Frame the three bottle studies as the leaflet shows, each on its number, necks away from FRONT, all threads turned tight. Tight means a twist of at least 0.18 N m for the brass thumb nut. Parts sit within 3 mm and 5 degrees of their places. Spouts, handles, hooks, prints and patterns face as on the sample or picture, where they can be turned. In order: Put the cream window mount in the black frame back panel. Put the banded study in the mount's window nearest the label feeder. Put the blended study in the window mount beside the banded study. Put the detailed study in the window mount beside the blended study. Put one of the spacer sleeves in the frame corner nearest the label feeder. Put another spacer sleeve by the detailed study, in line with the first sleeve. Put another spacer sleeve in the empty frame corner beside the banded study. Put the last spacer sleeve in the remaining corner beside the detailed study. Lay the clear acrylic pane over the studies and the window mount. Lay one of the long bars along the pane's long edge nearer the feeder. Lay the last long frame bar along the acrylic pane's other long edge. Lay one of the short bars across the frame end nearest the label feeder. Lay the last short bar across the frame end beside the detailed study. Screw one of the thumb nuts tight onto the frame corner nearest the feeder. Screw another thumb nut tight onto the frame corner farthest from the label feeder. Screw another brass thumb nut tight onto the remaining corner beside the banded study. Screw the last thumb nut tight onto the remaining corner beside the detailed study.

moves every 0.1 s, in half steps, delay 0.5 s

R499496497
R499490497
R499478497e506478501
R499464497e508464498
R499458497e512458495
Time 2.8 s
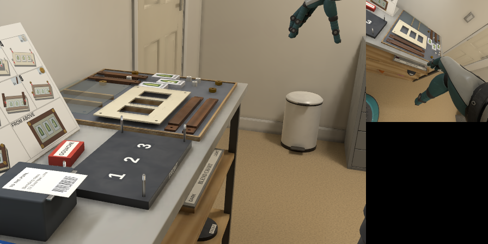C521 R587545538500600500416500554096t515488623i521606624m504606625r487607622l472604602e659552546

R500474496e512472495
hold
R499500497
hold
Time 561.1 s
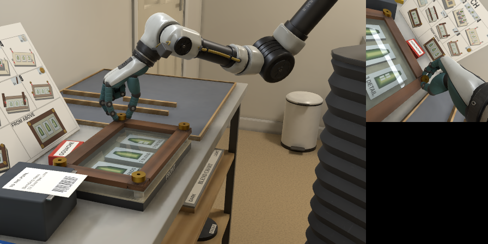C521 R466589504500600499400500496017t516531624i524563626m506563625r490541558l478541552e562562534

R504496500503614499500t501510497
R504496500500600500500t502514496i498490497m500495498
R504494500500562500500t502518494i498488496m499493497
Rt502519494
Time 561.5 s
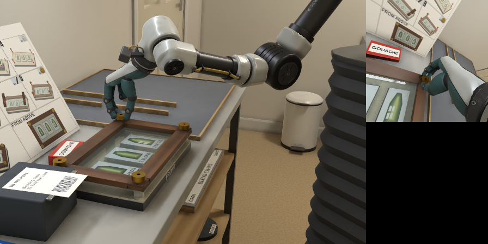C521 R466590504500600499428501569017t515530624i524562626m506562625r490542556l478542551e558558514

hold
Rm500494498
R504496500500500500500
hold
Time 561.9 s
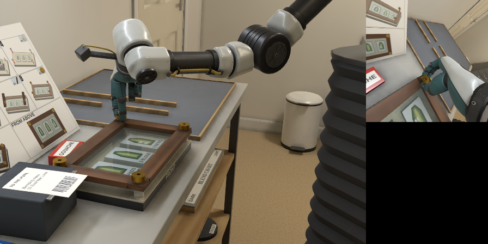C521 R466590504500600500485500599017t515530624i524562626m506563624r490543556l478542551e547545503

hold
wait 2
R504496500500496500500t501510497i498493498m500497499
R504496500500488500500t500501500i500499500m500499500
R504496500500456500500t500498500i500502500m500502500
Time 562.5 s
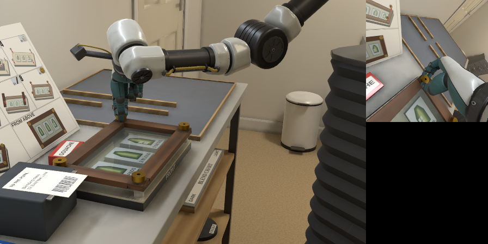C521 R466590504500600500487500599017t516531624i525562626m506562624r490543556l478542551e547544502

R502496501499422502500t500496500i500504500m500504500
R502496501499394502500t499494500i500507500m500506500r500499502l500499501
R502496501499382502500t499494500i499507499m500507500r500499504l501498503
R503496499500378500500t499498500i499504499m501504500r500499503l501498506
R503496499500376500500i499501500r500499506l500500504
R501496498499378502500l500499503
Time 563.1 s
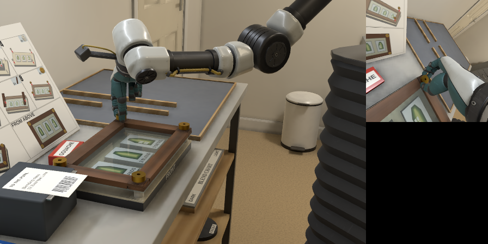C521 R466589504500600500453500588023t516527624i525565626m506565625r490543556l478542551e552551507

R503496499499378502500r500499505l500500502
R503496499497380501500i500499500r500500502
R503496499498382499500r500500502l500500502
R503496499498388499500
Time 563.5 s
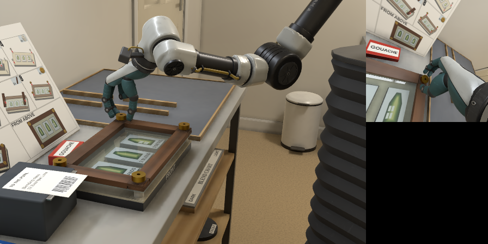C521 R466589504501600500407501536032t515523624i524571625m506570625r490541561l478540556e561562523

R501494498497394501500
R501494498497396501500l501500501
R500494500498398499500
R500494500498400499500
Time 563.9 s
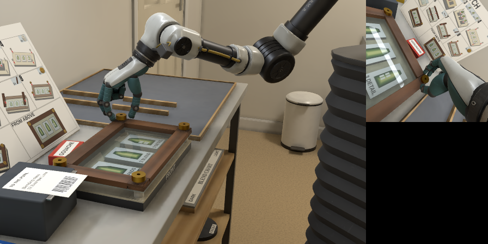C521 R466590504501600501410501456031t515524624i524570626m507570625r490541565l478540558e560559543

R501494498498406499500
R502496497498414499500
R504494498500436500500
R505494499500464500500
